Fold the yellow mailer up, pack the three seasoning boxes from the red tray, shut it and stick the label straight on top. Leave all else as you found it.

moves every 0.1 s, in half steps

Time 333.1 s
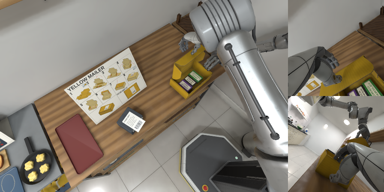C564 R605712406444571457444429457051t513519634i525586636m506586635r489584632e691640394 L560662402504600495565493425030t515472634i525426635m507426635r489426632e542554323

R499512494i499492499m500493500 L497524492
R499514494i499491499m500493500 L496536489
Ri499491499m500492500 L494540489500502500500
Ri499490499r500500501 L503536481
Ri499489499m500491499 L519522468e498510502
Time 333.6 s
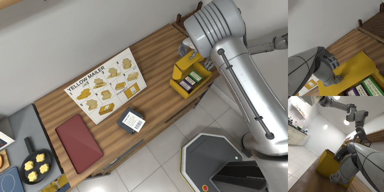C564 R605712405443570457444429457051t513519634i525586635m507586635r488583631e691640393 L560670400504600494565493424030t515472634i525426635m507426635r489426632e540559324

Rm500490499 L531514458e504498501
Ri499488499 L535514455e507500503
Rm500490499 L533518458e505508505
Ri499487499m500490499 L534522460i500501500m499501500e503512506
Rm500489499 L532526460e503516508
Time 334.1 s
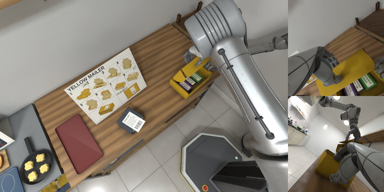C564 R605711405443570457445429457050t513519634i525585635m507584635r488583632e691640393 L568674390504600495565494424031t515473634i525425635m507425635r489426632e540560324

L532532460e506520509
Ri499487498m499489499 L530538462500500500500e500534510
Ri499487498 L528540465502500502500i500501500e490554510
Ri499486498 L525542467510500509500e486568511
Rm500489499 L523542470519500515500t500498500e492584514
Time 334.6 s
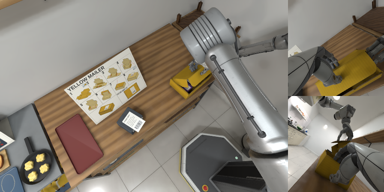C564 R605711405443570457445429457049t513519634i525584635m506583635r488583632e691640393 L576683381501600498565498424031t515474634i525427635m506426635r489426632e539570327

L518534477519500515500e500570512
L512518486510500509500m501501500e503540508
L503506495e500514502
Ri499486498m500489499 Lt500498499e502504502
Lm500502500
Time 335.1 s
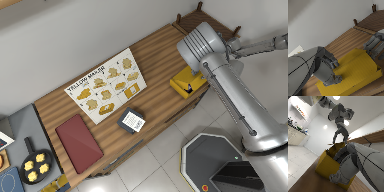C564 R605711405443570457445429457048t513519634i525583635m507583636r488583632e691640393 L578687378494600507565509424031t515473634i525427635m507426635r489426632e539579328

Lt500497499
Ri499486498
Rm499489498 L500500500502500502500t500500499i500497500m500500499r500498500
L500504498507500507500t499504500i500494500m500495499r500494500e496526501
L501508496514500512500t499509500i500492500m500491499r500492500e490550500
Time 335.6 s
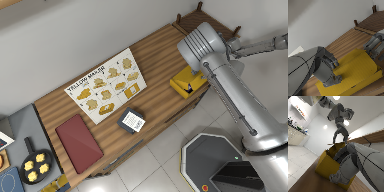C564 R605711405443570457445429457048t513519634i525583635m506583635r488583632e691640393 L578687378492599509564512425033t515473633i525424635m507425635r489423632e539580329

Ri499486498 L501510496518500513500t498509500i500494500m500492500e490560500
L502508498519500515500t499508500m500496501e496564501
L501510496521500519500e504570501
Ri499486498m500489498 L503514493524500520500e508578501
L503516493524500520500m500501500e510580498
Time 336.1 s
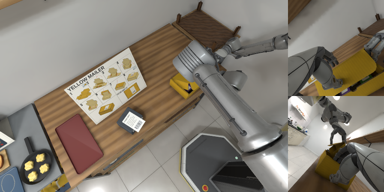C564 R605711405443570457445429457047t513519634i525583635m506582635r488583632e690640393 L578689378478594526561534428050t513484633i525418635m507417636r489417632e539596329

L503516493524500520500t500500501e507576495
L500516500516500513500t500499501e507564493
Ri499486498 L494520503510500509500t500498501e503550491
Rm500490499 L493518505507500507500t500499500i500501500m500501500r500501500e501538492
L494516503507500505500t500494499i500503499m500502499r500504500e499530492
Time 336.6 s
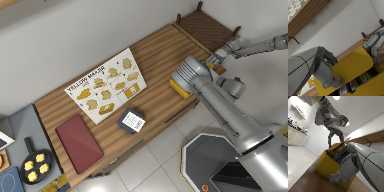C564 R605711405443570457445429457047t513519634i525582635m506582635r488583632e691640393 L578693378468587537557549433049t513483634i525418635m507418636r489417632e540611327

L496510501505500503500t500494499r500506500e499522494
Li500503500m500502500
Lt500497499i500502500r500501499
Lt500498500i500501500r500502499
L498504500502500502500t500499500r500501500
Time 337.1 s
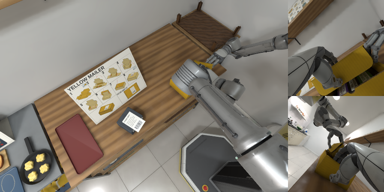C564 R605711405443570457445429457047t513519634i525582635m507582635r488583632e691640393 L578694378466586539555552435046t513481634i525419635m507419635r489421631e540613326

L500514498509500507500m499500500r499500500e509536494
L503524493516500513500t500499500e514562487
L505528491i500500501e511562484
L507524491502500502500i500499501e501546484
L505522491488498490500m501500500e477536473
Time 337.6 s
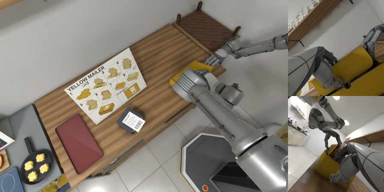C564 R605711405443570457445429457047t513519634i525582635m507582635r488583632e691640393 L579698378461580545552560439047t513482634i525419635m506419635r488421631e541624323

R501514496 L501520494476500480500t500499500r501500500e457530465
R501500496 L498516498476500478500e458514471
R502482498505502493500t500501500i499492499m500494499r500498500 L496516501478500479500e469498483
R498464502509508484500t501505500i500499500m500500499r500494500 L494520501479500481500t500499500i500500499m500502500r500496500
R493448505516514477500i500505500m500504498 L496520501479500481500
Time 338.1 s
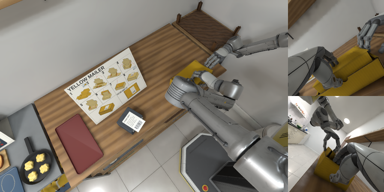C564 R605709405445572459442431457041t513520634i524575635m507578636r488582632e695635395 L580702376474592530560540430048t513482634i525418636m507417635r489420631e533627318

R485446505520516472500t501504500m500504500r500494500 L503506491479500481500i500499500r500497500
R478456504519516470500t501504500r500494500 L509504482481500481500
R470468505519514470500t501504500r500494500e496430523 L509508484487500486500m499502500
R461474507519512470500t501504500r500494500 L505512491m499503500
R450478506517512469500t501503500r500494500 L501516496
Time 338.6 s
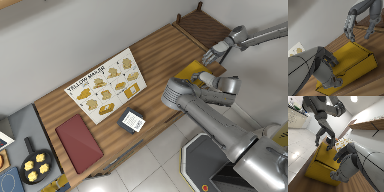C564 R599699409464591480420459457038t515527634i524582635m507581635r488570632e700616401 L582705374487598516564521426048t513481634i525417635m506416635r489417631e530626316

R446484505515510471500t500503500r500494500 L501514496m500503500
R462488500511506482500t500503500r500494500 L501508496e505500503
Rt500503500r500494500
Rt500503500r500494499
R504498497500500500500t500503500r500494499
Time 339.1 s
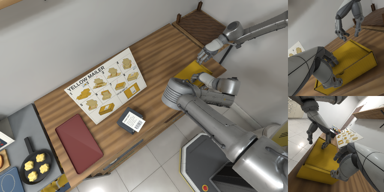C564 R592698410477597489413474458034t515531634i524582635m507581635r488562632e692608404 L582707374486598516564521426048t513481634i525417635m506417635r489417631e531627316

Rt500503500r500495500 Lm500503500
Rt500503500
Rt500503500
Rt500503500
Rt500503500
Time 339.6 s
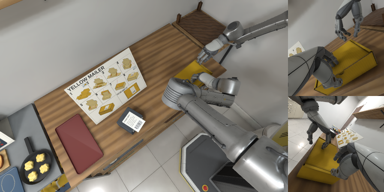C564 R592698410477597489413474458029t516536634i524582635m507581635r488556632e692608405 L582707374486598516564521426048t513481634i525417635m506417635r489417631e530627316

Rt500503500
Rt500503500 Lm501504501
Rt500503500
Rt500503500
Rt500503500 Lm500503500
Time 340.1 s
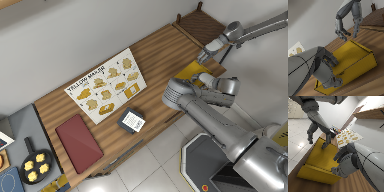C564 R592698410477597489413474458025t517541634i524582635m507581635r488556632e692608405 L581707374486598516564522426047t513481634i525417635m507418636r489417631e530627316

Rt500503500
Rt500503500
Rt500503500
Rt500503500
Rt500505498i500496500m500497500r500520500 Lm500503499
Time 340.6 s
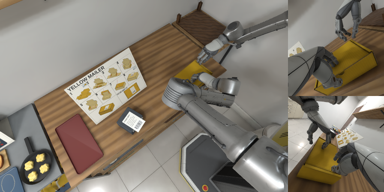C564 R592698410477597489413474458021t518545634i524582635m507581635r488556632e692608404 L582707374486598516564522426047t513481634i525417635m506418636r489417631e531627316

Rt500499500i500500501m500499500r500512500
Rt500499501i500497501m500496500r500495499
R500498498i500495500m500495500r500494500
Ri500493499m500495500r500495499
Rt500501500i500493500m500495500r500497500
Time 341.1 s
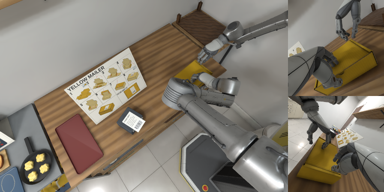C564 R592698410477597489413474458014t518545635i524575635m507575635r488561631e692608405 L582707374486598516564521426047t513481634i525417635m506417635r489417631e530627316

Rm500495500r500495500
Ri500495500m500495500r500495500
Ri500494500m500495500
Ri500494500m500495500 Lm501503500
Ri500494500m500495500
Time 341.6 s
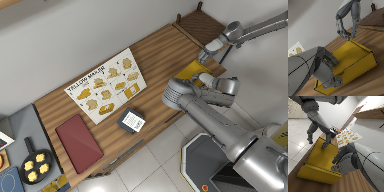C564 R592698410477597489413474458005t518546635i525567636m507567635r488555631e692608404 L582707374486598516564521426047t513481634i525417635m506417635r489417631e530627316

Ri500494500m500495500 L501498496
Ri500494500m500495500 L503482495m500503501
Ri500494500m500495500 L503470495e491496495
Ri500494500m500495500 L501474496m499499500e487538472
Ri500495499m500495500 L501490496m500498500e489584447
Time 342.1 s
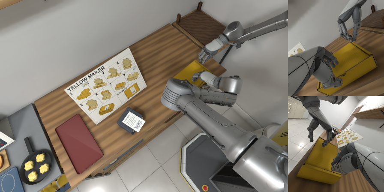C564 R592698410476597489413474458000t518546635i525558637m507559636r488555631e692608404 L582703374487598516564521426046t513481634i525417635m507420636r489417631e529629314

Rt501506498i499494498m500498499 Le499604435
Rt501511496i499493497m500498498 Le511604431
Rt501506498i499496498m500500499 Lm500499500e523602431
Rt500504498 Le535598431
Rt500504499i499496499 Le545594431
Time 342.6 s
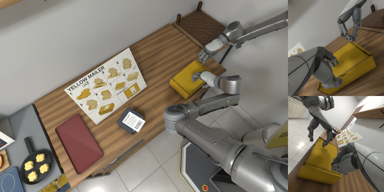C564 R592698410477597489413474458000t518547634i525557636m507557634r488555631e692608405 L582703373487598515564520426047t513481634i525417635m507418636r489417631e532655297

Le554588434
Le562582437
Le573576439
Le583570441
Rt501503498 Le590562444
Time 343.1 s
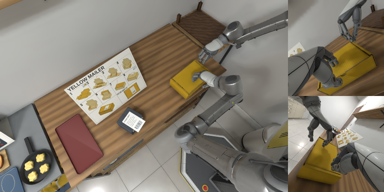C564 R592698410477597489413474458000t518546635i525557636m507557634r488555631e692608405 L582703374487598515564520426047t513481634i525417635m507418636r489417631e549675280

Ri499497498 Le597552449
L499498496t500499500i500501500m500502500r500501500e603544452
Rt501504499 L496476478t501496500i500504500m500505500r500504500e576530461
Ri500497499 L496442452t501493500i500508500m500506500r500508500
L487434437505498505500t501496500i500505500m500506500r500505500
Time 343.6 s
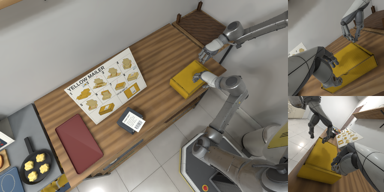C564 R592698410476597489413474458000t518546634i525557635m507557634r488555631e692608405 L582699371487598515564520426042t514479634i525420635m507421636r489419631e568685269

L470450434508496509500t501496500i500505500m500506500r500505500
L454470433511494514500t501497500i500504500r500504500
L443480429515492518500t501496500e454508433
L436486424518490519500t500499500e446504420
L430492421518490519500t500495499i499503499m500502499e444498410
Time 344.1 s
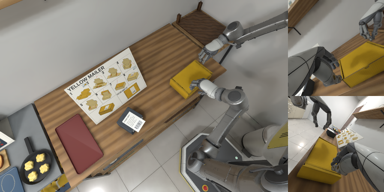C564 R592698410477597489413474458000t518546634i526557636m507557634r488555631e692608405 L569689352475593526565536433028t515472634i525428635m507428636r489427631e559688252

L426494421518490519500t500499500i499500500m500500499e443492404
L423496420518490519500i500499500m500499500e442486400
L424498422517490517500e444480400
L422500422517490517500e446472400
L422502424515492518500e449464403
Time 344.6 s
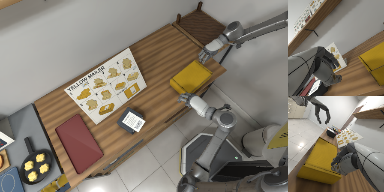C564 R592698410477597489413474458000t518546634i526557636m507557634r488555631e692608405 L551687335460584536563554444027t515471634i525428635m507428635r489427631e545683226

L422506426511492514500e452460409
L423510430508492511500e457456414
L423514430508492511500e469456416
L423518430508490513500e480454418
L423522430508490513500e479452426
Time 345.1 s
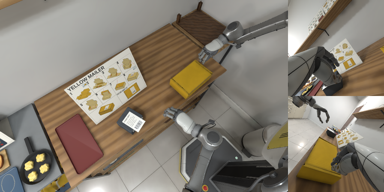C564 R592698410477597489413474458000t518546634i526557636m507557634r488555631e692608405 L530689317448575540559566454027t515471634i525427635m507428635r489427631e535672203

L423528432508492511500e475450435
L423532432508492511500e476452443
L422534434508492511500e480454455
L422534436508492511500e482458465
L445526453505494507500e488474478
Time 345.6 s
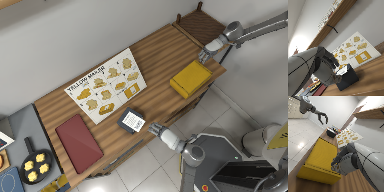C564 R592698410477597489413474458000t518546634i526557636m507557634r488555631e692608405 L509697300438567542556575463027t515471634i525427635m507428635r489427631e529659188

L478510477e495492495
hold
hold
hold
hold
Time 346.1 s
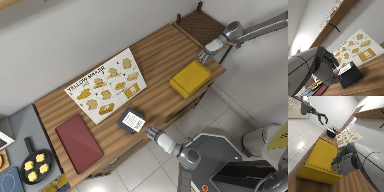C564 R592698410477597489413474458000t518546634i526557636m507557634r488555631e692608405 L504699296436565541555576466027t515471634i525427635m507428635r489427631e528657187

L500498498
L498498498
hold
hold
L477522518
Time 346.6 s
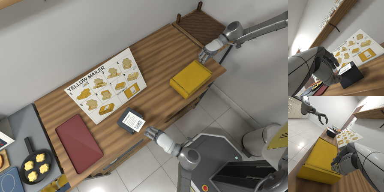C564 R592698410477597489413474458000t518546634i526557636m507557634r488555631e692608405 L503700296436565541555576465027t515471634i525427635m507428635r489427631e528657187

L453542536
L448536541
L457518532500500500500
L465504522e482500525
L472500515e483496521
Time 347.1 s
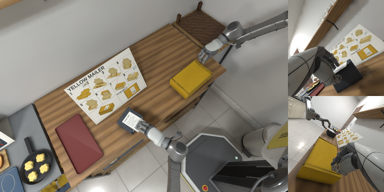C564 R592698410477597489413474458000t518546634i526557636m507557634r488555631e692608405 L491706305435564541554577466027t515471634i525427635m507428635r489427631e525661195

L485500507e490498512
hold
hold
Lt500499500i500501500m500502500r500502500
Lt501496500i500504500m500505500r500505500
Li500504500m500505500
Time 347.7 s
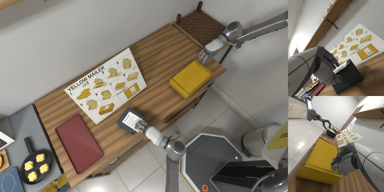C564 R592698410477597489413474458000t518546634i526557636m507557634r488555631e692608405 L490706306436564541554576466024t515470634i525429635m507430635r489429631e524660196

Lt501496500i500505500m500505500r500505500
Lt501497500i500505500m500505500r500505500
Lt500497500i500505500m500505500r500505500
Lt501497500i500505500m500506500r500505500
Lt501497500i500505500m500506500r500505500
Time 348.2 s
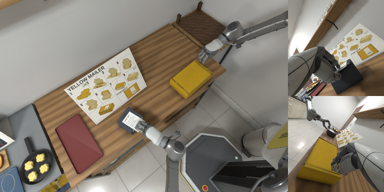C564 R592698410477597489413474458000t518546634i526557636m507557634r488555631e692608405 L490706306436564541554576466011t516464634i525437635m507438636r489437631e524660196

Lt501496500i500505500m500506500r500505500
Li500505500m500501499r500505500
Lt501495500i500505500r500504500
Lt501497500i500504500
Lt500496499i499503499m499504500r500504500
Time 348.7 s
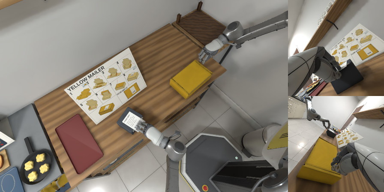C564 R592698410477597489413474458000t518546634i526557636m507557634r488555631e692608405 L490706305436564541554577466005t516463635i525442636m507440635r489444632e524660196

Lt501492497i499504497m499504499
Lt501492497r500501499
Lt501492498m500503499r500502499
Lt501492498
Lt501493498i499502500r500501500
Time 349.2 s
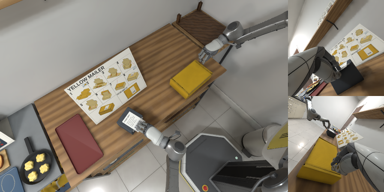C564 R592698410477597489413474458000t518546634i526557636m507557634r488555631e692608405 L490706305435564541554577466003t516462634i525444634m506441635r489446631e524660196

Lt501493498
L500498498t501492498r500502499
L500486498i500503499
L502472498t501491497m500504498
L506460497t501490497i499506498m500504499
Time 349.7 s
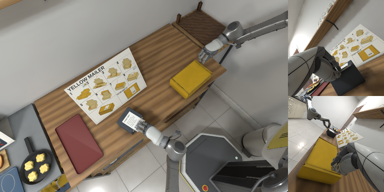C564 R592698410477597489413474458000t518546634i526557636m507557634r488555631e692608405 L490703305436564541554577465000t517459634i525444635m506444635r489446631e523659195

L509454494t500491497i498507497r500502499
L511448492t500491497i498507497m500504499e490482490
L513442492t500490497i499507497e488480490
L514432489t500490497e487476486
L516426489t500490497m499504498e489476484
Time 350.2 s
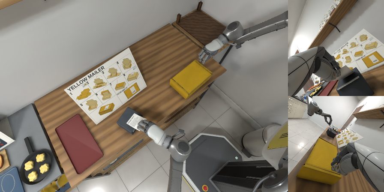C564 R592698410477597489413474458000t518546634i526557636m507557634r488555631e692608405 L492691304436565541555576465000t517458633i524446634m507444635r489448630e521654191

L517438495500502502500t500490496i498507497e490482491
L516458499t500490496
L511478502502502502500t500490497m500505498
Lt500490497
L502498500t499490497m500504498
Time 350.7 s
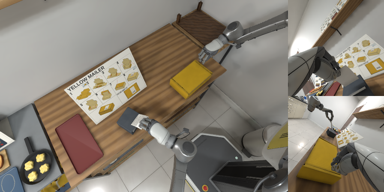C564 R592698410477597489413474458000t518546634i526557636m507557634r488555631e692608405 L496680303436564543554577465000t517458634i524446634m506445635r489448630e520651190

Lt499489496
L507498503500502500500t499490496
L532494533500506502500t499490497
L558490565503510504500t499490497e507550556
L571488583503512504500t499490497e508558572
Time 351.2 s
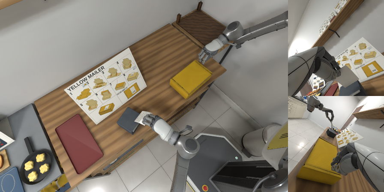C564 R592697410477597489413474458000t518546634i526557636m507557634r488555631e692608405 L502679310437563545551578464000t517458634i524446634m506445635r489448630e521657195

L575488585503514504500t499490496i499508497e511556575
L577490580502514502500t499490496e517552576
L576494578502514502500t499490496e519550578
L576496578502514502500t499489497e524548581
L578498578502512502500t499489497e531546584
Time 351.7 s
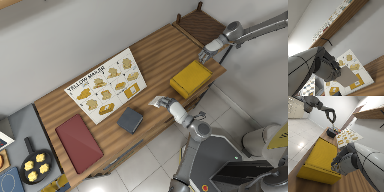C564 R592698410477597489413474458000t518546634i526557636m507557634r488555631e692608405 L522677332441560553545580460000t517458634i525446635m506445635r489448630e526671215

L580498578502510502500t498489497e536542589
L582500577502508502500t498489496e540538589
L582500575502508502500t498490496e544534590
L582500575502508500500t498490496e545528588
L582500575502508500500t498490496e548524589
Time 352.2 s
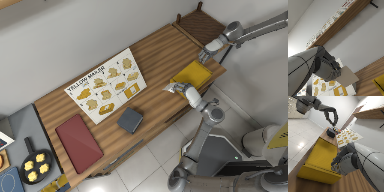C564 R592698410477597489413474458000t518546634i526557636m507557634r488555631e692608405 L543677353443558558540581458000t517458634i525446635m506445635r489448630e538681238

L582500575500506500500t498489496e549518587
L580502574500506500500t498489497e551512585
L580502574502506500500t498489497e551506583
L578508574502506500500t498490497e555502582
L578512576t498490496e561498583
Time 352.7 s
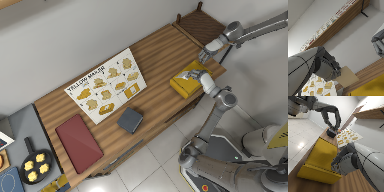C564 R592698410477597489413474458000t518546634i526557636m507557634r488555631e692608405 L563678372445557561538582457000t517458634i525446635m506445635r489448630e553684260

L576520576t498490496e567494582
L571524571t498490496e563490574
L546516543t498490496
L516504513t498490497
Lt498490497
